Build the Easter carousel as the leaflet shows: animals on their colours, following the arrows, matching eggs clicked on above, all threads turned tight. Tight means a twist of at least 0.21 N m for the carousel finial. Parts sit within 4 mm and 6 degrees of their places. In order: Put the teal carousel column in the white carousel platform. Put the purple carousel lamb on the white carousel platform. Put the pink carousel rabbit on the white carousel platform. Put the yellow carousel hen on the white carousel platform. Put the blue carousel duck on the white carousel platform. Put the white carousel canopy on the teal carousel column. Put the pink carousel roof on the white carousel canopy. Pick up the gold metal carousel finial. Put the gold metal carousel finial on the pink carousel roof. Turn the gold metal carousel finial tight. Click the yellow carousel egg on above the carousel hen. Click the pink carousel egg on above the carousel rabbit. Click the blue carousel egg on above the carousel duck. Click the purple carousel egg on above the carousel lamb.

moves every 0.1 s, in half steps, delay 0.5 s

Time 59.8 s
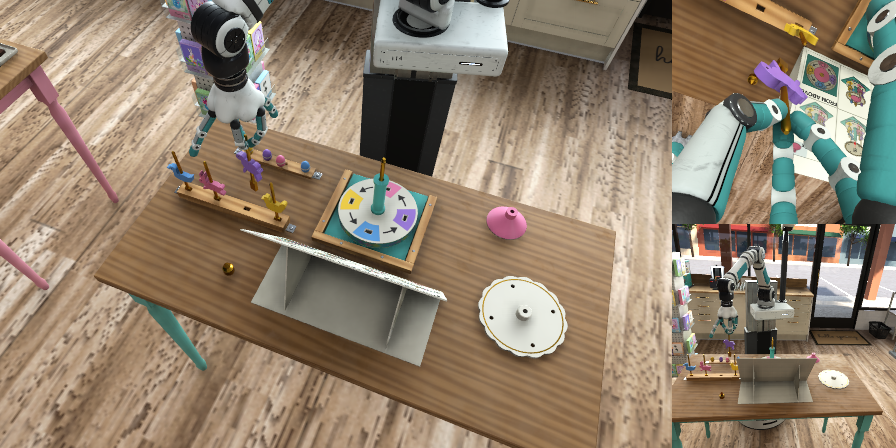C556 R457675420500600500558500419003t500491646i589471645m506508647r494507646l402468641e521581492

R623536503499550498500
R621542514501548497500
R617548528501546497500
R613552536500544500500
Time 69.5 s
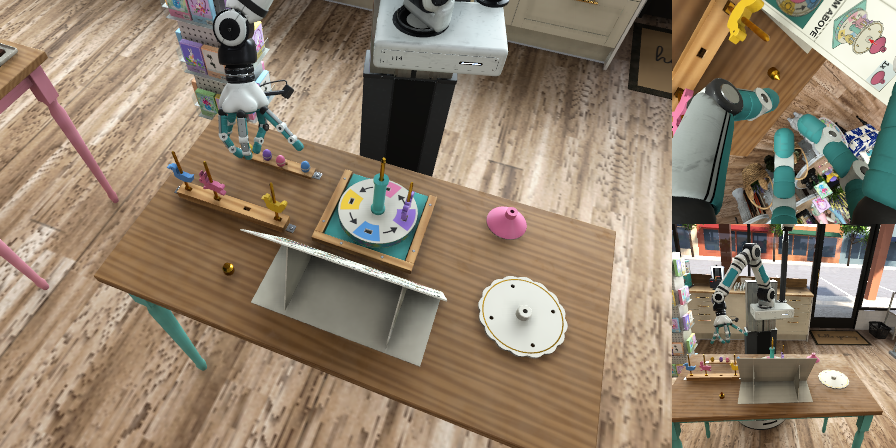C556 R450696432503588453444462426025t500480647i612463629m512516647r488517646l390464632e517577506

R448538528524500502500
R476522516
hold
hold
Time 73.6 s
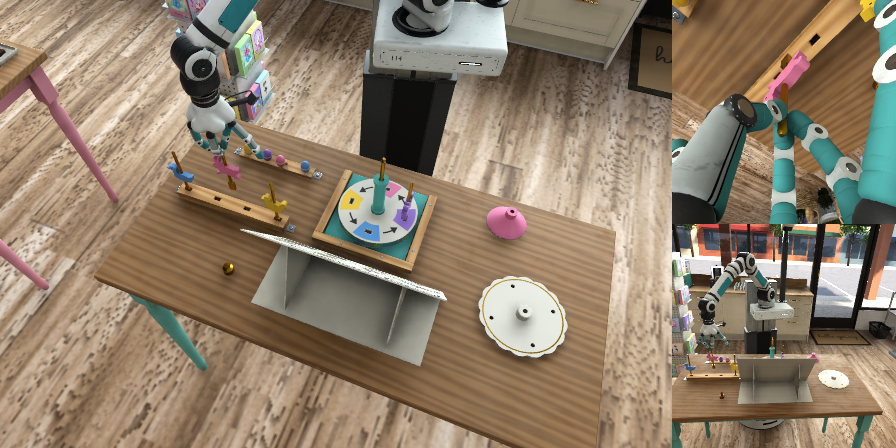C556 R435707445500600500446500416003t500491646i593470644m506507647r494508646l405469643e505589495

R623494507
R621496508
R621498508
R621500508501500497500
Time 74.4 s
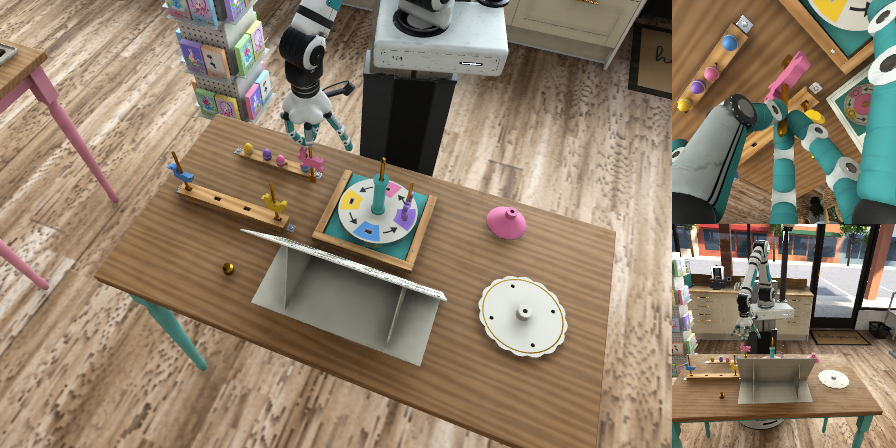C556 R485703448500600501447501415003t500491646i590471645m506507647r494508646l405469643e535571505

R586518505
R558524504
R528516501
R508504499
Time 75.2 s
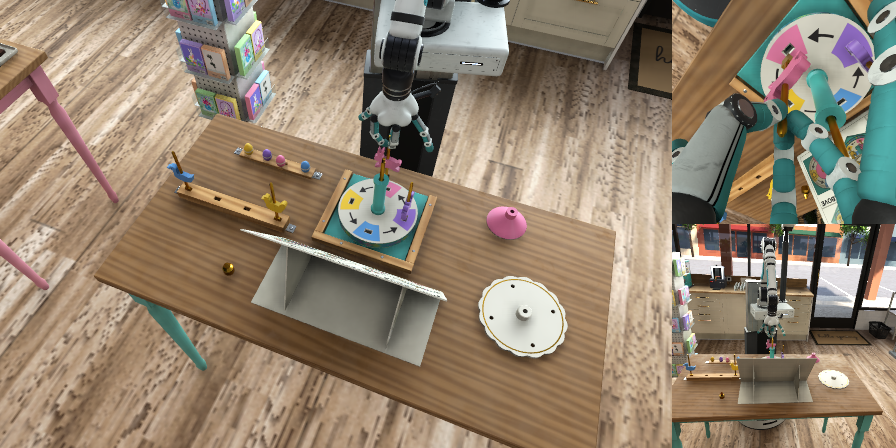C556 R534708451500600502447502415003t500491646i590471645m506507647r494508646l405469643e550567512

R496500501
R494500502
hold
hold
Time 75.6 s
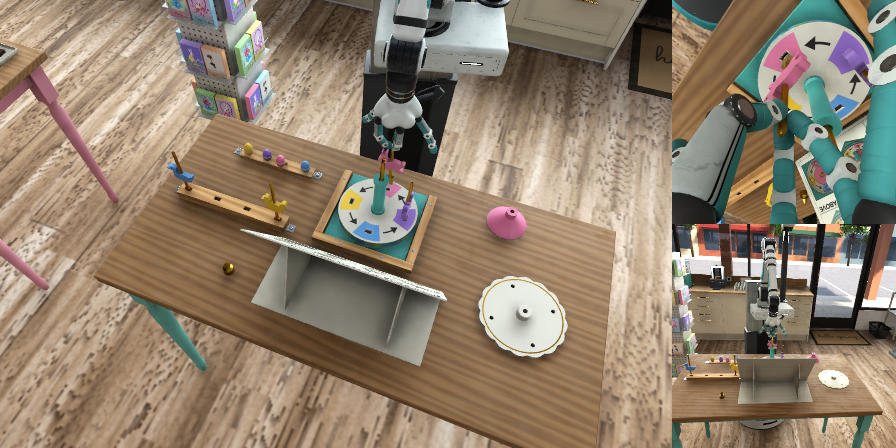C556 R535709451501600502447502415003t500491646i590471645m506507647r494508646l405469643e550567511

hold
R499504503500504500500
R497508503500506500500
R495508504500506500500
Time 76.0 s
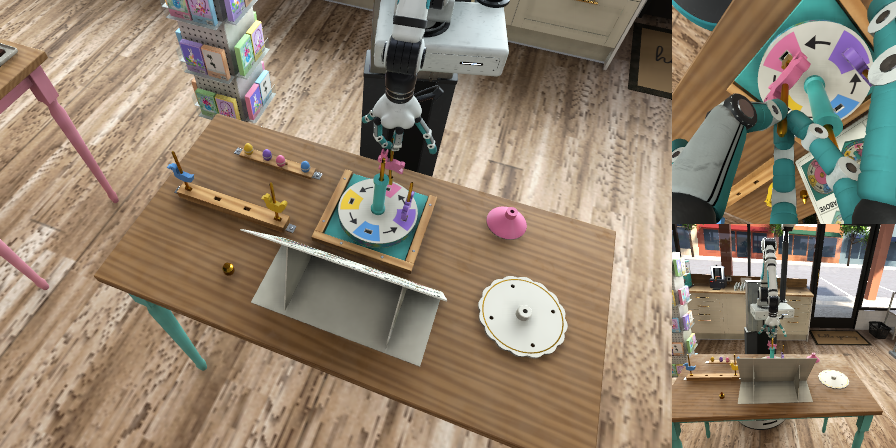C556 R534709451501600502447502415003t500491646i590471645m506507647r494508646l405469643e550567511

R495508504500508500500
R494508502500508500500
R494508502500506500500
R496514501500504500500
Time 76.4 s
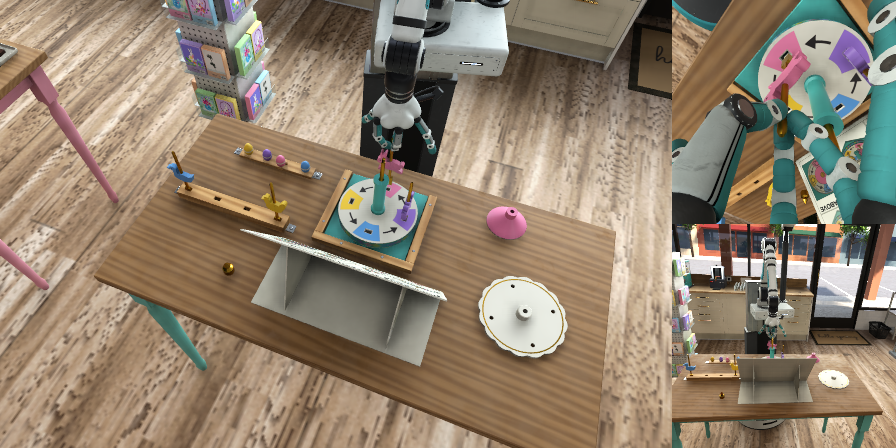C556 R534710451501600502446502416003t500491646i590471645m506507647r494508646l405469643e550567511

R499520503
R501514502
R499504503
hold
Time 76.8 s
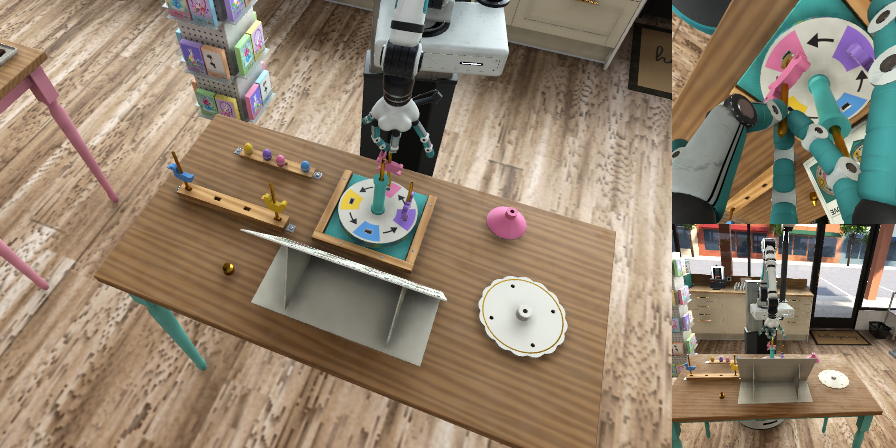C556 R534712451501600502442502419003t500491646i590471645m506507647r494508646l405469643e549568509

hold
R502510499501500502500m494491494r504491495
R506522498501500504500
R508528497502500506500
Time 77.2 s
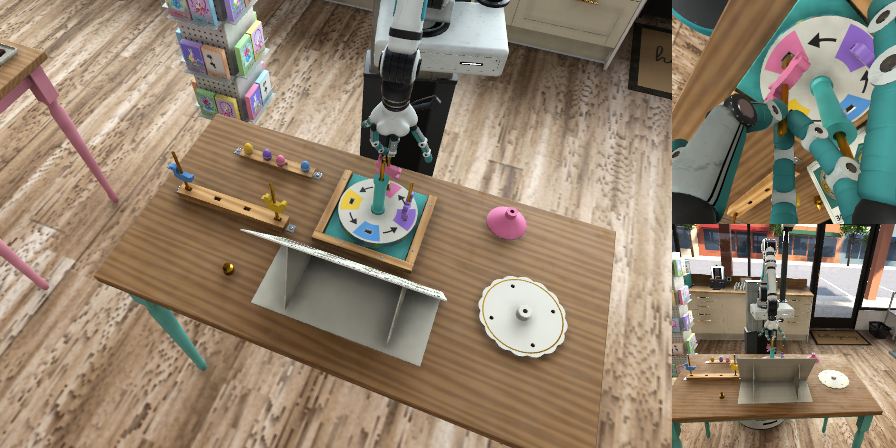C556 R533715451501600502440503420003t500491646i590471645m506507647r494508646l405469643e548569505

R508524497502500506500t500507496m496493496r504493496l496499498
R504514499t500503499m499498499r502498499l499499499
Rt500499500m500501500r500501500l501500500
R499498503
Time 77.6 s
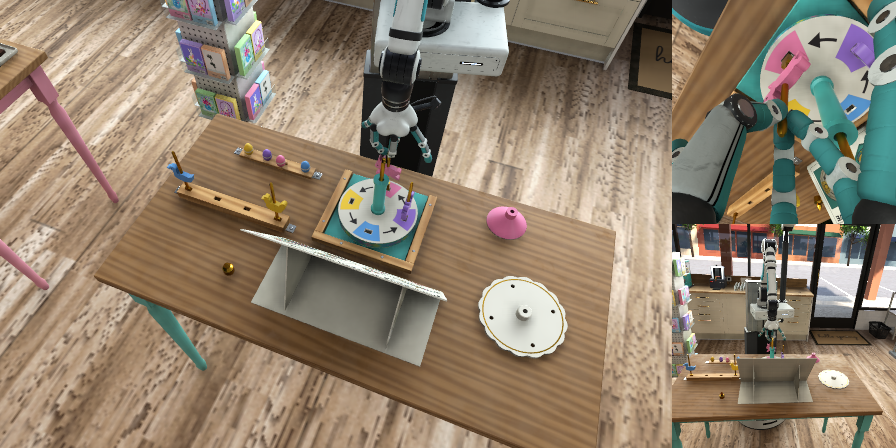C556 R533716451501600502440502420003t500491646i590471645m506507647r494508646l405469643e548569504

Rm501501500r500501500l503501502
R499498503t500499500m501501500r499501500
R499496503t500497499i504499498m503504499r498502499l499500500
R499476503t500493500i510497494m504506500r496505499l491497494
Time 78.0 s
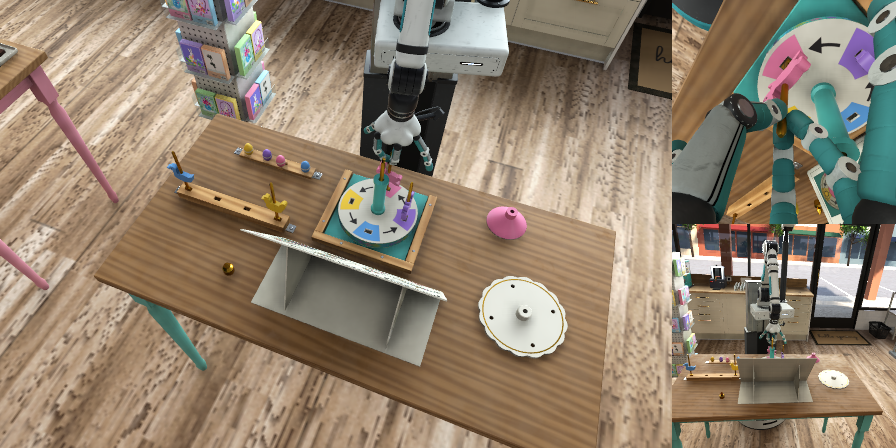C556 R535721450497600504440502420004t500490646i590471645m506507647r493508647l403469642e548571499

R496454501t500499500i516495490m501502500r500501500
R489432499495500497500t500497500i515495489m501503500r499502500l488496491
R477422495489500493500t500495500i512496491m502504500r498504500l492497494
R455428492479500488500i508497493m503505500l495498496
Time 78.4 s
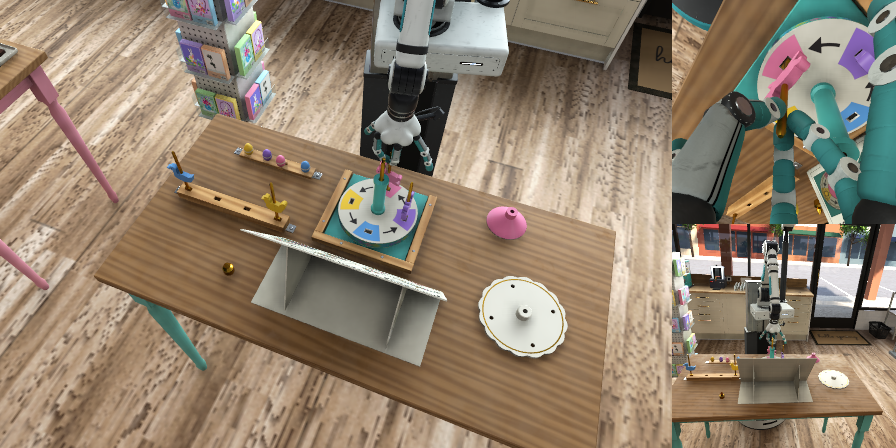C556 R535721450497600504440501420007t500489647i590471645m507508647r492510647l406470644e548571499

R436444486469500483500l496499496
R427462482463500483500i503499497l495499496
R424476481463500485500
R422488480465500491500
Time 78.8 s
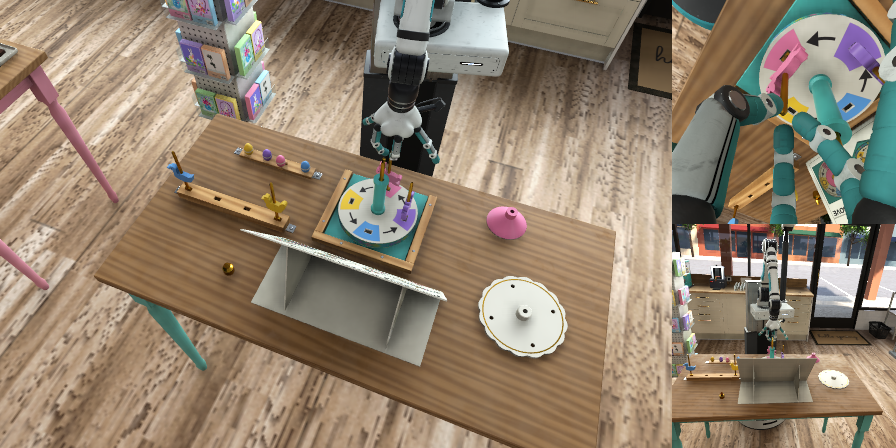C556 R534712450498600502440501420015t500485646i604467637m509512647r490513647l398467639e549568508

R412494477466502494500l496499496
R398500473473502501500l497499497
R388502468485502505500l497499497
R389508465503502509500
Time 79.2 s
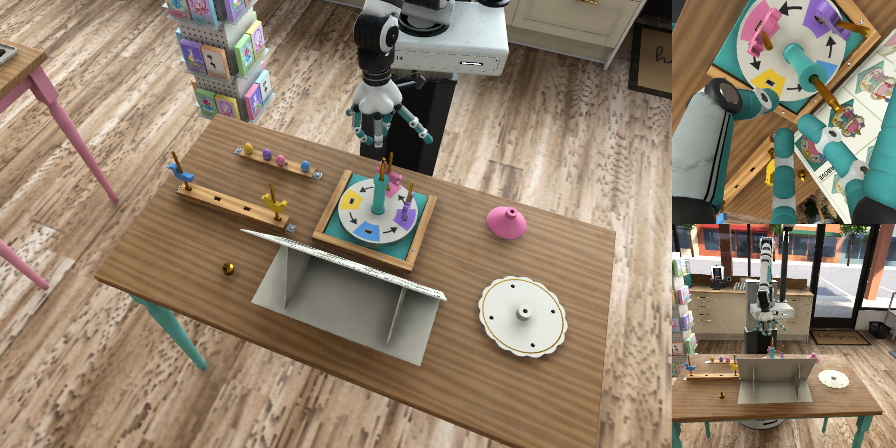C556 R523700446509598481439491421025t500480646i612464630m512517647r488517646l393465634e550566521

R400510466519502513500l496498496
R414512470530500513500
R423514473535500511500l498499498
R422518474540502512500
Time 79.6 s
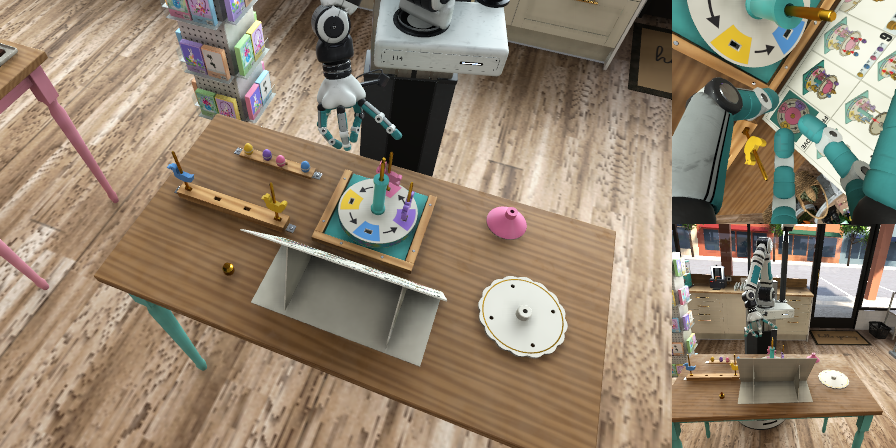C556 R507698441514591461438477425025t500479646i613464629m512517647r488517646l390465632e542567517

R421524472540500512500
R433532476532500508500
R453534484523500505500
R477520493
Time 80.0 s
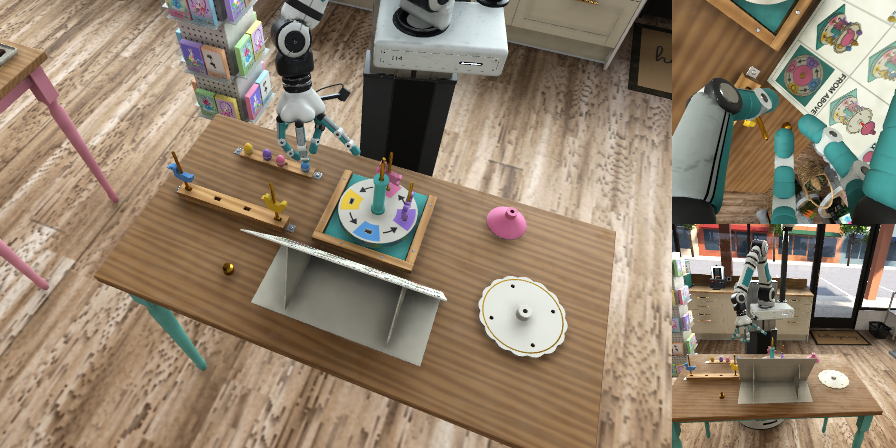C556 R484700434508593465439477424025t500479646i613464629m512517647r488517646l388464630e530572506

R494504500
hold
hold
hold
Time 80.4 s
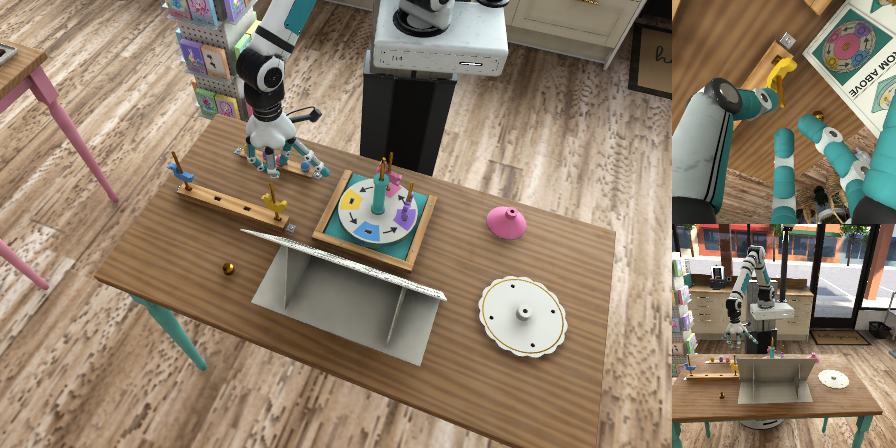C556 R465706429501600495440497420025t500479646i613464629m512517647r488517646l387463629e519582492

hold
R503498501
hold
R503498501
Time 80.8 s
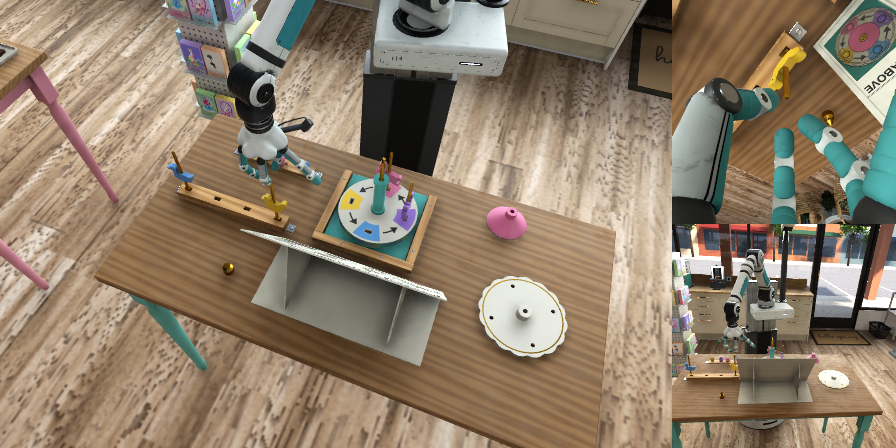C556 R462709428500600500440500420025t500479646i613464629m512517647r488517646l387463629e517585488

hold
hold
hold
R503526503
R504554505502502499500t500501500m499498500r501499500
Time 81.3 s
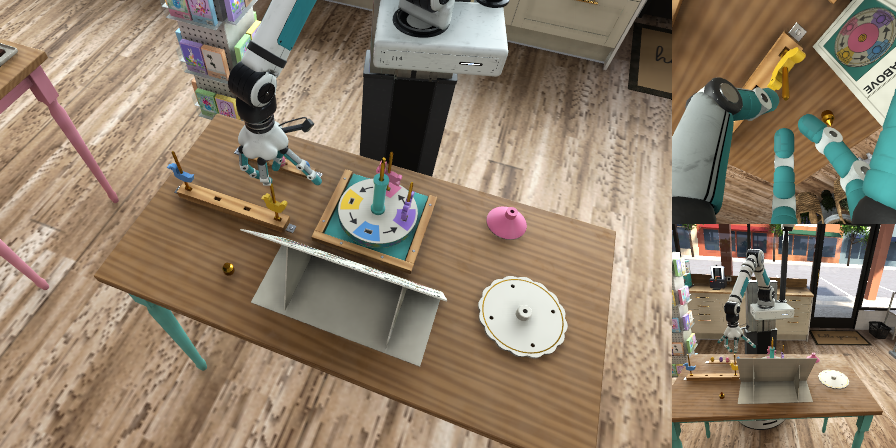C556 R462709428500600500440500420025t500479646i613464629m512517647r488517646l387463629e517585488

R504562505t500504500m497496500r502496500
R501548502t500504500m497496500
R501526504t500505500m497495500r503496500
Rt500505500m497495500r503496500
Rt500505500m497495500r503496500
Rt500505500m496495499r503496500
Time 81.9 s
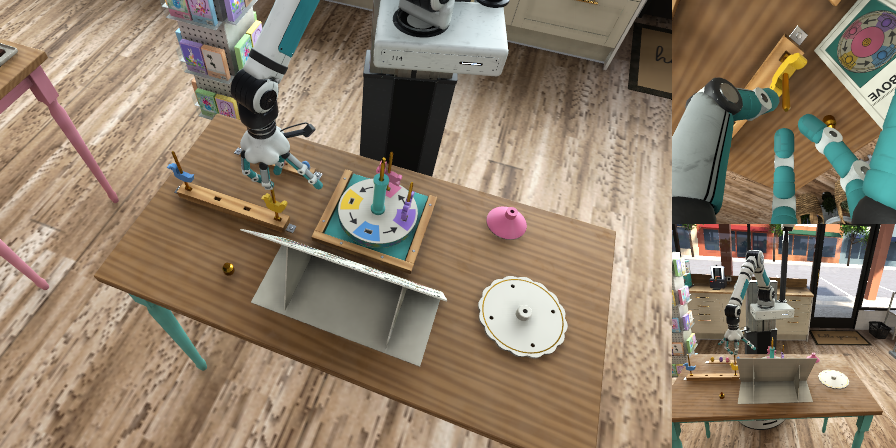C556 R463715428500600500439501421025t500480646i613464629m512517647r488517646l387463629e515587486

Rt500505500m496495499r503496500
Rt500505500m495494502r504495500
Rt500502499m498498499r502498499
Rt500505496i497501503m496495494r504495496l502501502
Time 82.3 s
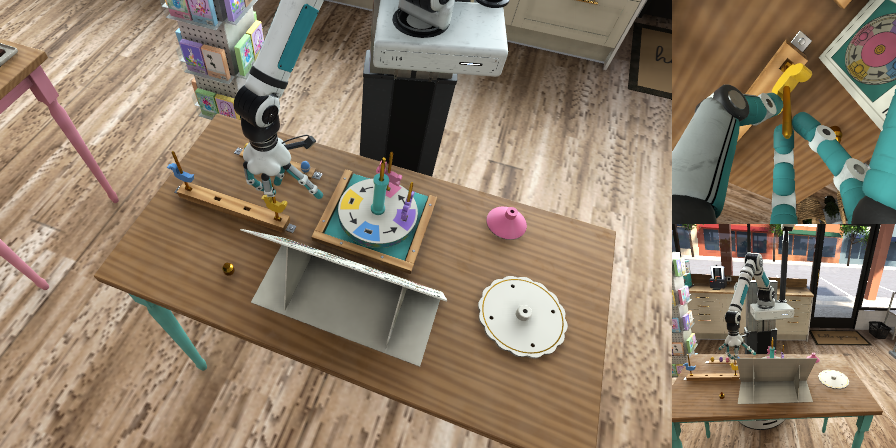C556 R463722428500600501439501421014t500485646i613464629m509511647r491512647l387463629e513590484

Rt500510493i494502505m493492490r506492493l505502505
Rt500511493i494502505m493492492l507502506
Ri494502505m494492494l507502506
Ri494502505l506502505
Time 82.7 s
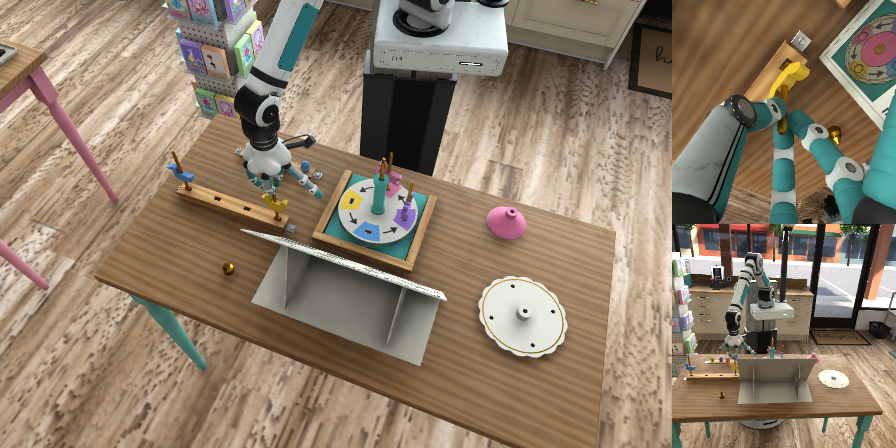C556 R463722428500600501439501421005t500490647i613464629m506508649r493509648l387463629e513590484

R501494502i494502505l506502505
R501476502i494502504l505502504
R505456503500498500500i494502504
R519440506500488500500i493502504
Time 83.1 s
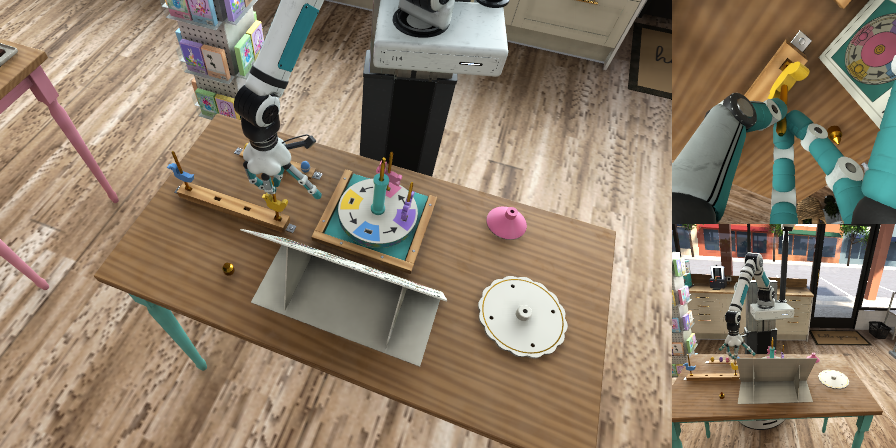C556 R463722428500600501439501421003t500490646i608465633m505507647r494508647l391465633e513590484

R535438511500474500500i493502504l501500501
R563450519500448500500
R586466524501424502500i495502503
R592480524501410502500
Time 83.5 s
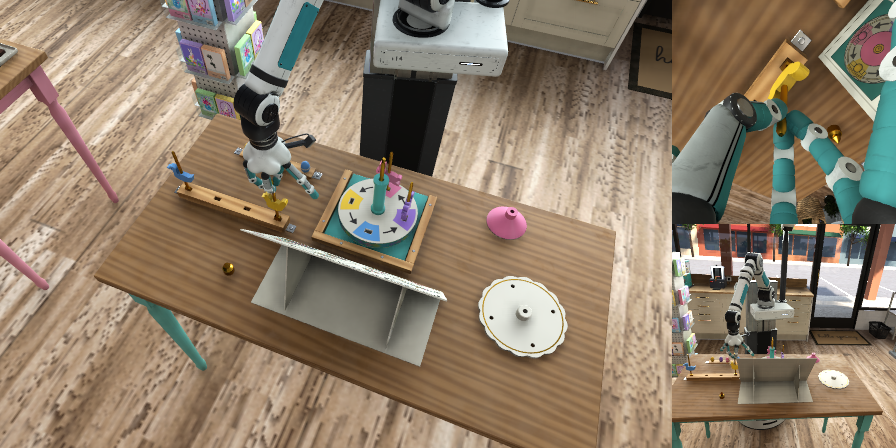C556 R462720428500600501439501421003t500491646i601467639m505507647r494508647l398467639e514589484

R588488523503408501500
R581494521503408501500
R581496521502408499500
R586500524502410499500
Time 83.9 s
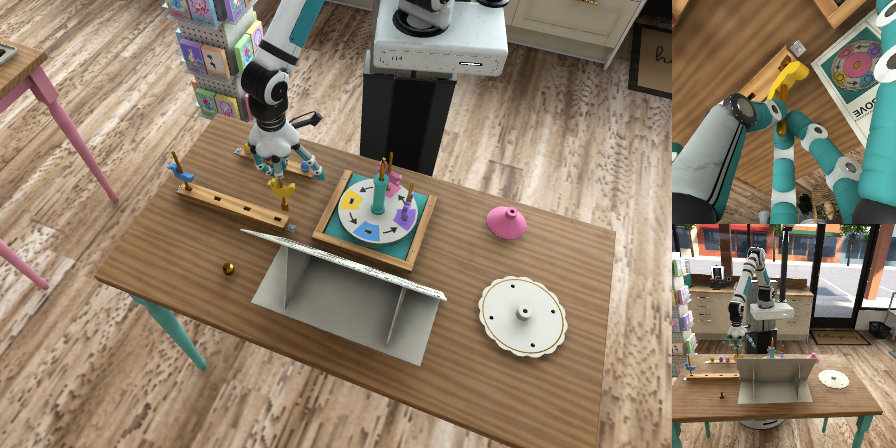C556 R470708430500600500457500410003t500491646i594470643m505507647r494508647l400468640e521581490

R589506527502416499500
R575516523502438499500
R554522518502462499500
R528516509502482499500r505492494
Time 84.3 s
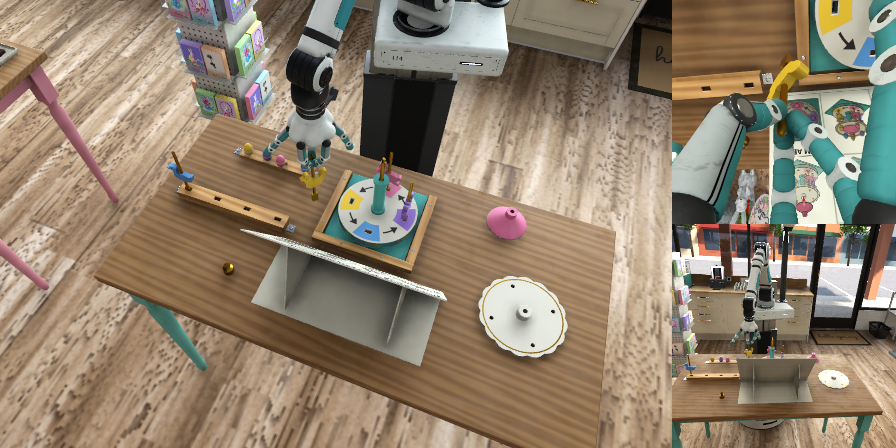C556 R487705434498600501515501401003t500491646i591471645m505507647r494508647l400467640e533574497

hold
hold
hold
hold
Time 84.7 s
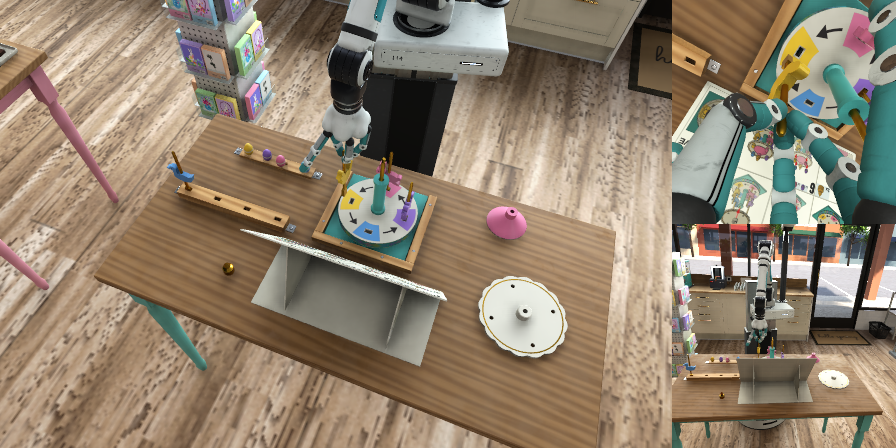C556 R507707439497600500574503433003t500491646i590471645m505507647r494508647l400467640e540571502

hold
hold
hold
R497510503
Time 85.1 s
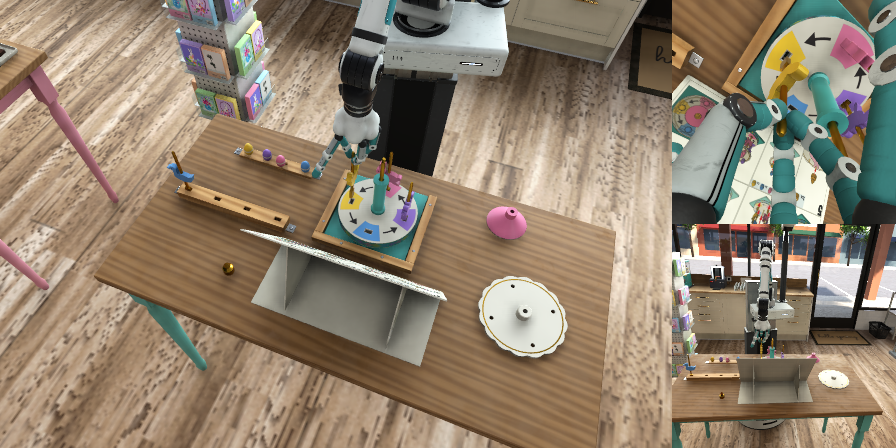C556 R511709440497600501579503439003t500491646i590471645m505507647r494508646l400467640e541571501

R497522503500502500500
R499526503
R501524502
R501514502
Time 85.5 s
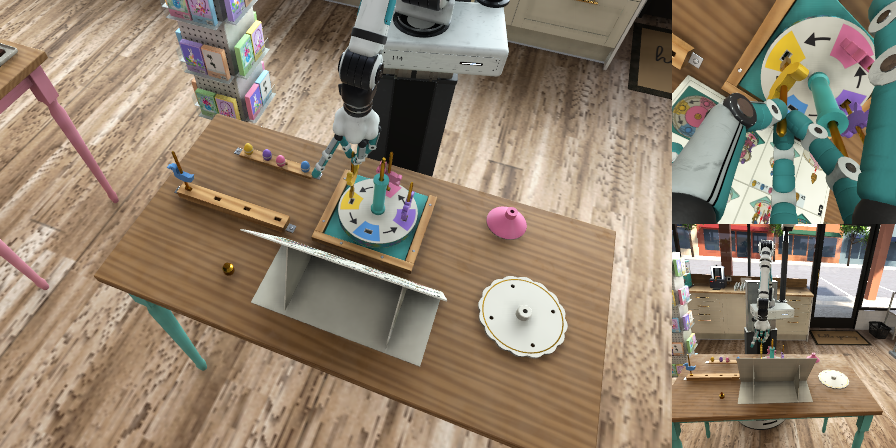C556 R511709440497600501579503439003t500491646i590471645m505507647r494508646l400467640e541571501

hold
R499498503
hold
R499500503
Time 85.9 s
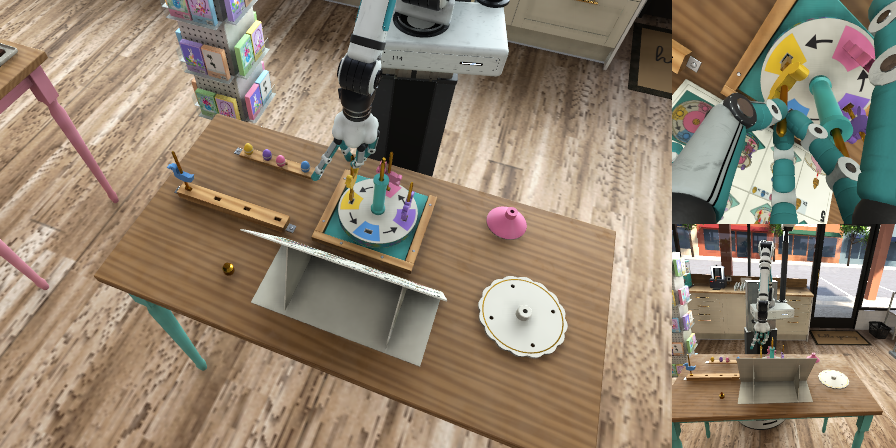C556 R510713440497600501578503438003t500491646i590471645m505507647r494508646l400467640e540572498

R501510502
R501520504498500501500m495492494r504492495
R501524504
R501524504t500507496m496494496r503494497
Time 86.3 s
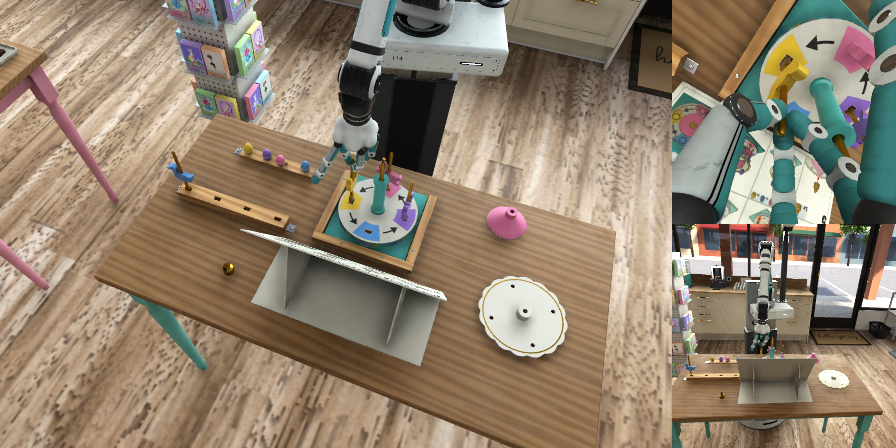C556 R510715440497600501578503438003t500491646i590471645m505507647r494508646l400467640e539573497

Rt500502499m499498499r501498499
Rt500499500m500501500r500501500
R499498503
Rt500499500m500501500
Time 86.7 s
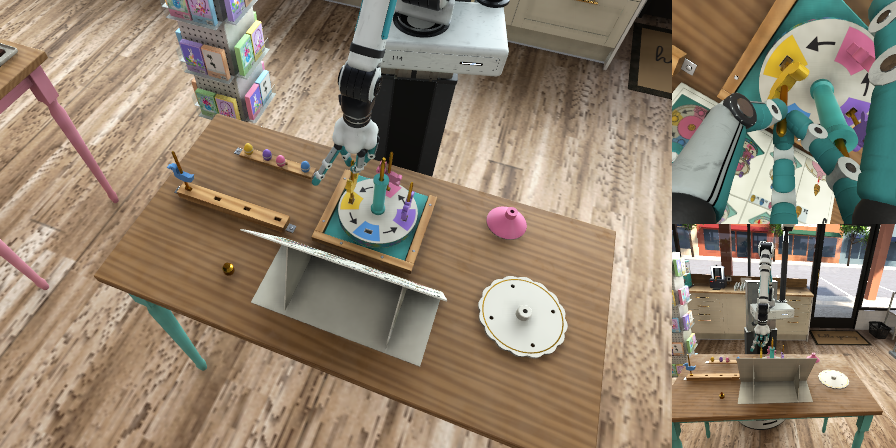C556 R510718440497600501578503438003t500491646i590471645m505507647r494508646l400467640e538574495

Rm501501500r499501500
R501496502t500497499m502502499r498502499
R501478502t500494499i507497496m504506499r496505499l496499497
R497456503t500499500i513496492m501502500r500501500l493498495
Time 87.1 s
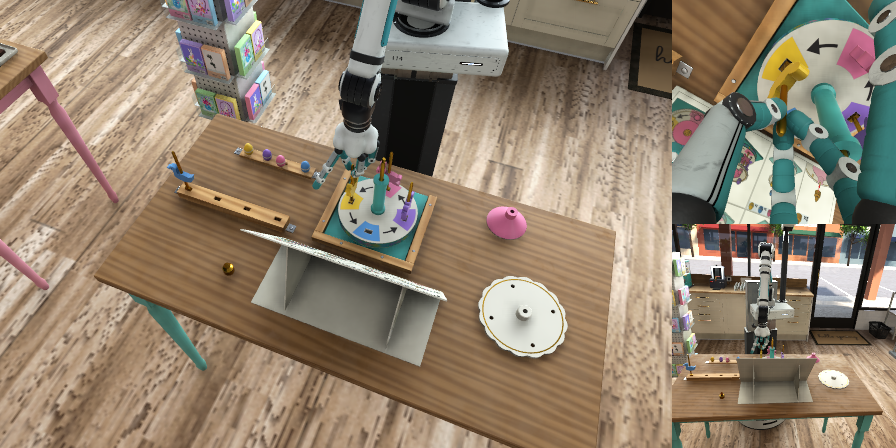C556 R511721441497600501578503438004t500490646i590471645m506507647r493509647l400467640e537575493

R480444504498504501500t500497501i513496492m502504501r499503501l490497492
R456442508497510505500t500495501i512496491m503505501r497504501l493498494
R423454511498520518500i511496491r497504500l494498495
R399468513495530529500l496499496
R394480512493536536500i505498495l497499497
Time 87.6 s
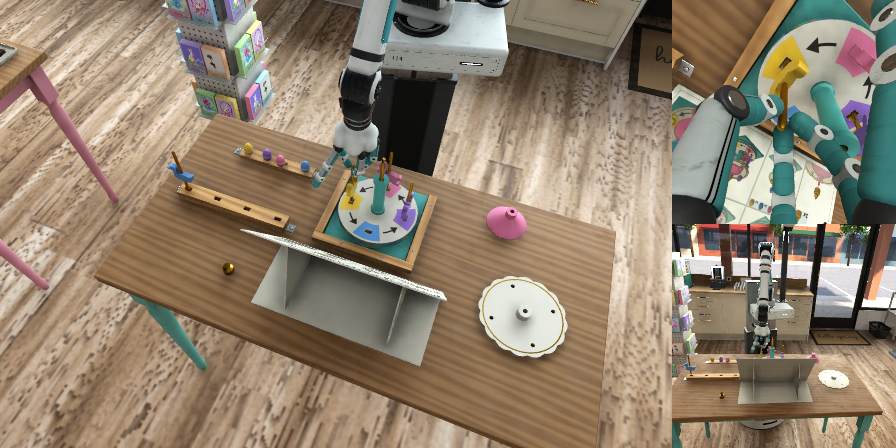C556 R511718440497600501578503438014t500485646i594470643m508511646r490512646l399467639e538574494

R399486513491540537500
R401490512491544537500
R398492511491546535500i501500499
R392494511487550532500
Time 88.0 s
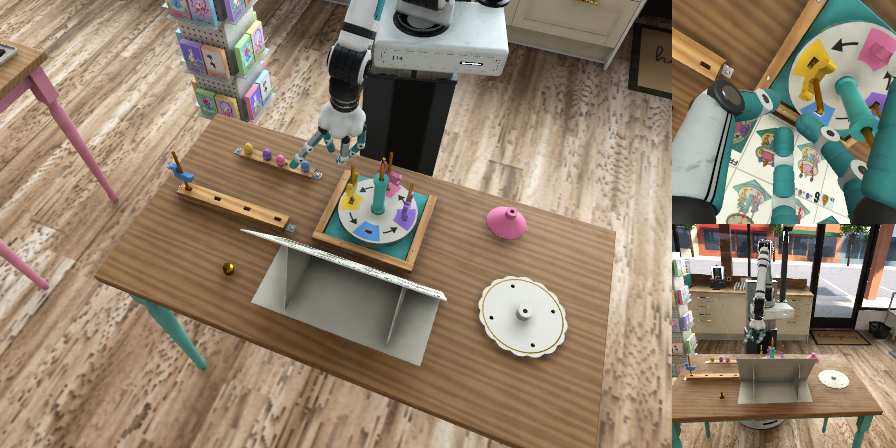C556 R498707442488599499571508430023t500480647i609465633m511516647r488516646l390464632e540571503

R382496512485556524500
R378496514481560513500
R376496514480558503500
R380498515478556492500
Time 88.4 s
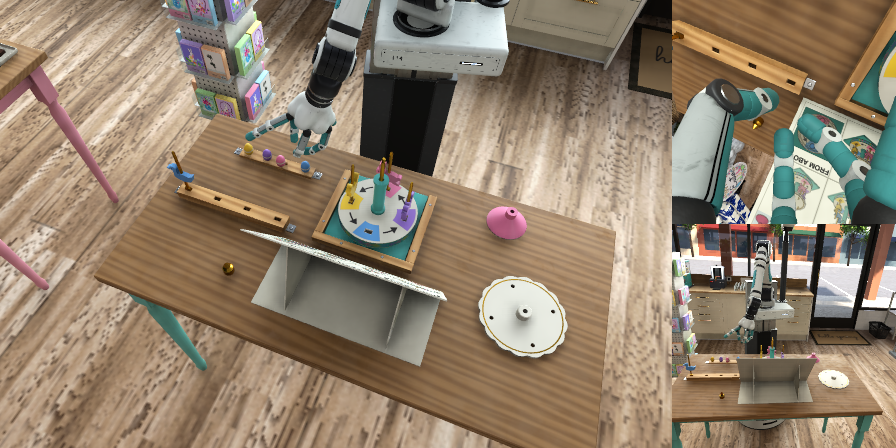C556 R476704445463593501543518411025t500480647i612464629m512516647r488517646l388464630e537571503

R385498515477552482500
R389498516479546475500
R393500515480542471500
R399504513481538468500
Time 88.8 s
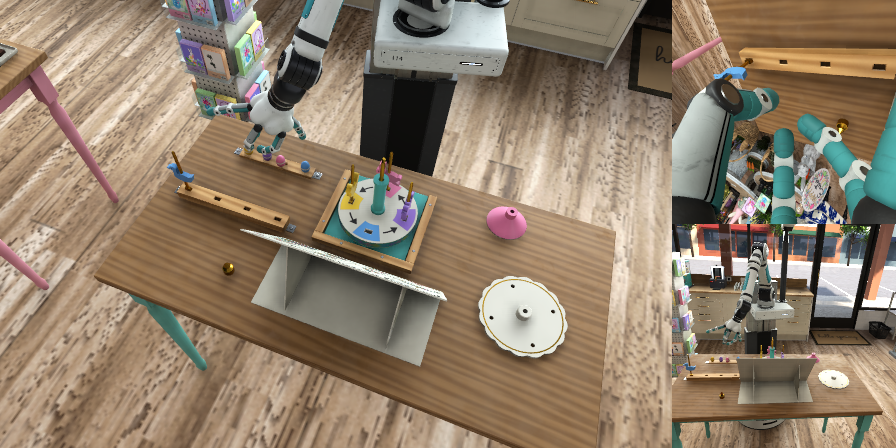C556 R450703447454588508501510400025t500480647i612464629m512517647r488517646l388464629e528575497

R405506513484532470500
R416508513487526475500
R426510512489520480500
R442514509493512485500
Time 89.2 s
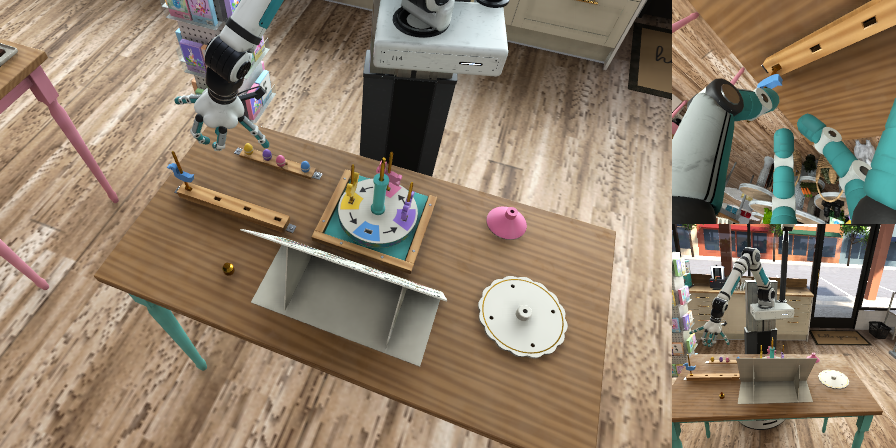C556 R426704450471595509464498407025t500480647i612464629m512517647r488517646l388464629e513584495

R458518506495506491500
R478512503497504497500
hold
hold
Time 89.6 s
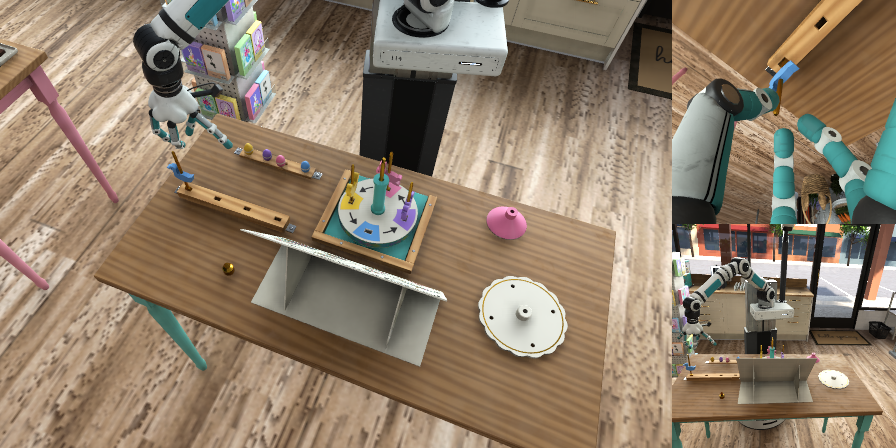C556 R409705452492600503445498417025t500480647i612464629m512517647r488517647l388464629e494599495

R503498503
hold
hold
hold
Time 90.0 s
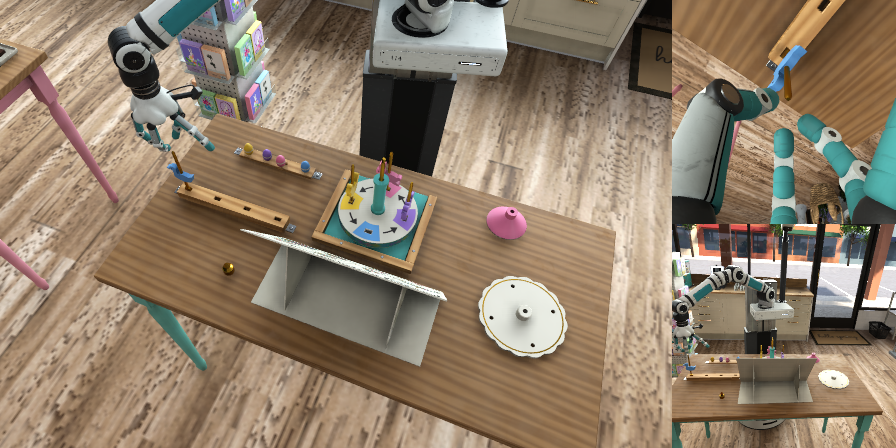C556 R399709453500600500439500421025t500480647i612464629m512517647r488517647l388464629e485611495

hold
hold
R506524500
R509552497t500502500m499498500r501499500
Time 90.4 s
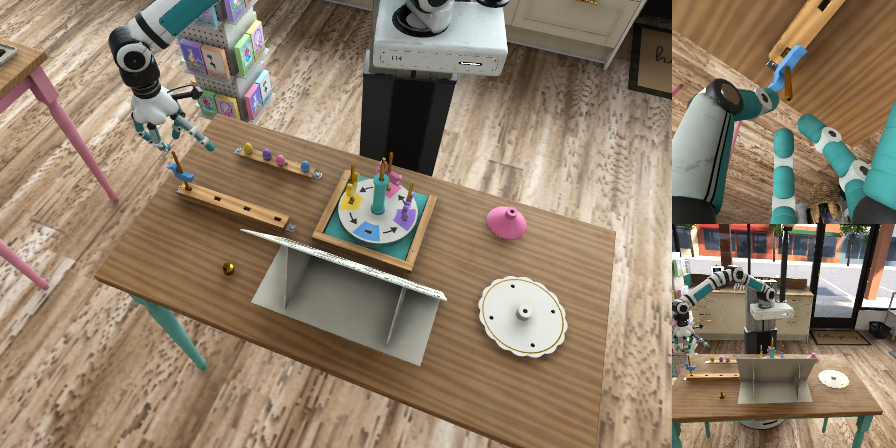C556 R399709453500600500439500421025t500480647i612464629m512517647r488517647l388464629e485611495

R508560497t500505500m497495500r503496500
R504546501t500505500
R503526503t500506500m496495500r503496500
Rt500505500m496495499r503496500
Rt500506500m496495499r503496500
Rt500506500m496495500r503496500
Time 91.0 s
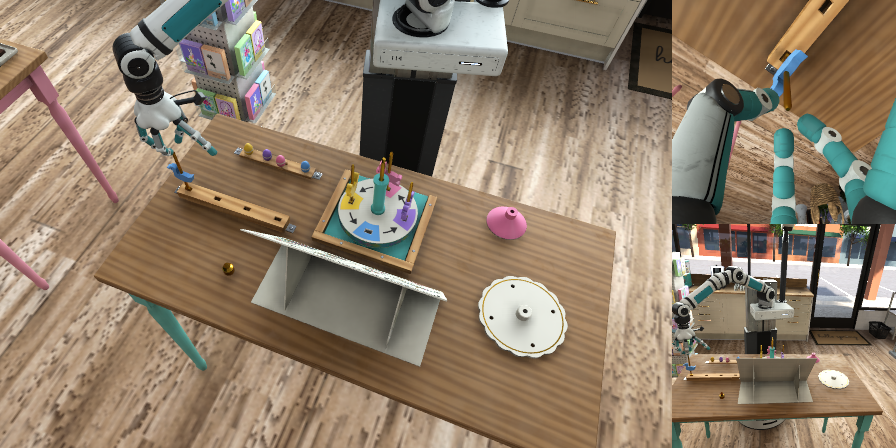C556 R400715453500600500439500421024t500480647i612464629m511516647r488517647l388464629e484613495

Rt500506500m497495501r504495500
Rt500502499m498497500r501498499
Rt500505496i500500501m497495495r504496496l501500501
Rt500510493i498501502m494493493r506493494l506502505
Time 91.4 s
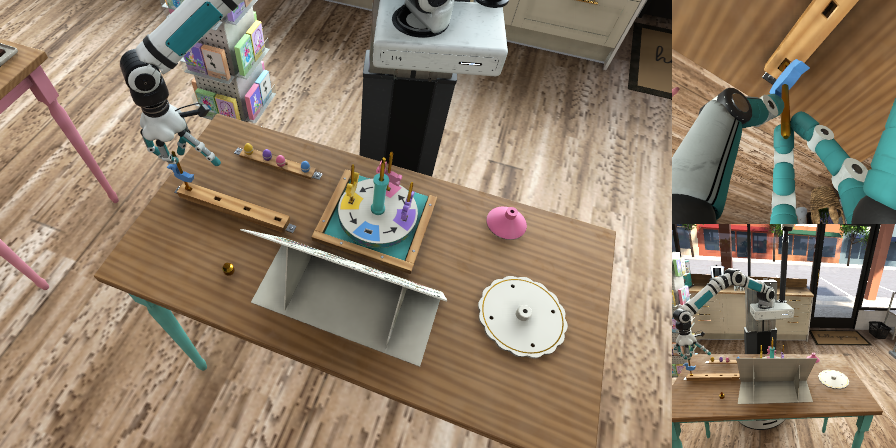C556 R400722453500600500439500421012t500487647i612464629m508511647r491512647l388464629e483615494

Rt500512492i494502505m493492492r507492493
Rt500511493i494502505r506492494l506502505
Ri494502505l506502505
Rt500510494i494502505l506502505
